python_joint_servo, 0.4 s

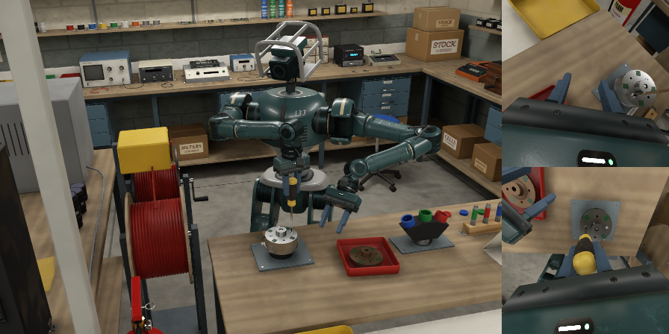R joints 99 -8 -82 64 -85 99 -152, 455 111 249, 1 0 -100, 71 -71 0, 29. L joints 90 74 -101 125 -128 45 46, 492 248 155, 67 -25 -70, -35 -94 0, 52. Torso joints 459. Base. Camera 1789 441 962, -86 -30 -42, -32 95 -3
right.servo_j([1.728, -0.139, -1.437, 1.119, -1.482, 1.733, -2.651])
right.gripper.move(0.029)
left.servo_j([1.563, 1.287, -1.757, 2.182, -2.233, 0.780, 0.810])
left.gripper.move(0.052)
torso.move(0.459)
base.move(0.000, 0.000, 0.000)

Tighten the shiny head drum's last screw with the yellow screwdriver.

right.servo_j([1.734, -0.131, -1.463, 1.122, -1.457, 1.714, -1.734])
right.gripper.move(0.000)
left.servo_j([1.564, 1.286, -1.756, 2.180, -2.230, 0.780, 0.808])
